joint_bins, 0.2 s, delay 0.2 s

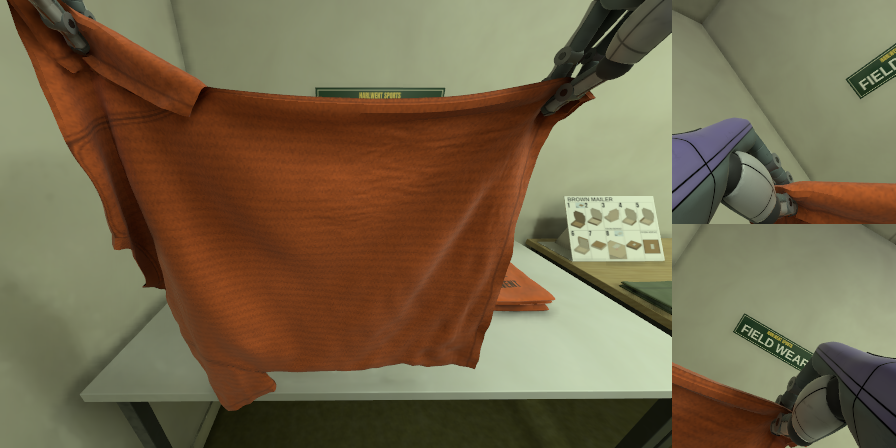R joints 122 60 -31 120 -114 94 -134, 464 -243 1386, 62 12 -77, 78 1 63, 0, tips 15 40 124, 21 50 125, 5 48 126, -12 47 122. L joints 138 46 -41 110 48 -115 44, 466 262 1446, 60 16 -78, -76 -20 -62, 0, tips 13 -37 125, 21 -49 125, 3 -48 126, -13 -47 121. Torso joints 434. Base. Head 0 23. Camera 178 0 1353, 92 0 -39, 0 -100 0

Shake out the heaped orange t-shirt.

133 128 131 130 128 129 129 0 128 128 128 128 128 128 128 128 128 128 128 128 137 130 126 129 131 128 130 0 128 128 128 128 128 128 128 128 128 128 128 128 115 128 128 128 128 128
